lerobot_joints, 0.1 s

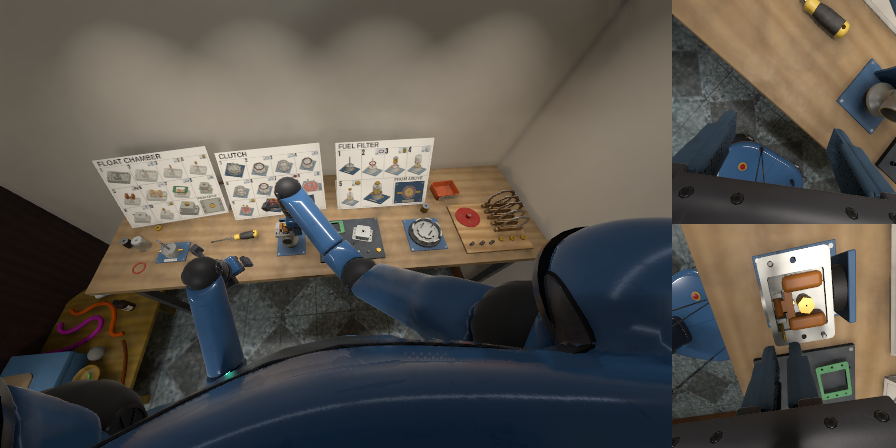R joints -28 31 75 0 -106 125, 551 34 149, 0 1 -100, 99 -12 0, 13. L joints 6 -12 132 0 -99 -160, 418 250 174, 37 4 -93, 40 -91 13, 94. Torso joints 791. Base. Camera 99 -14 864, 53 -11 -84, -21 -98 0
{"right_j1.pos": -27.8, "right_j2.pos": 30.5, "right_j3.pos": 75.3, "right_j4.pos": 0.4, "right_j5.pos": -105.6, "right_j6.pos": 125.0, "right_grip.pos": 14, "left_j1.pos": 5.8, "left_j2.pos": -11.5, "left_j3.pos": 132.0, "left_j4.pos": 0.1, "left_j5.pos": -98.5, "left_j6.pos": -160.4, "left_grip.pos": 100, "t1.pos": 791.3, "forward.pos": 0.0, "left.pos": 0.0, "turn_left.pos": 0.0}

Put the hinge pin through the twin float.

{"right_j1.pos": -28.6, "right_j2.pos": 30.4, "right_j3.pos": 75.5, "right_j4.pos": 0.3, "right_j5.pos": -105.8, "right_j6.pos": 125.8, "right_grip.pos": 14, "left_j1.pos": 5.9, "left_j2.pos": -11.5, "left_j3.pos": 131.9, "left_j4.pos": 0.1, "left_j5.pos": -98.5, "left_j6.pos": -160.5, "left_grip.pos": 100, "t1.pos": 791.3, "forward.pos": 0.0, "left.pos": -0.1, "turn_left.pos": 0.0}
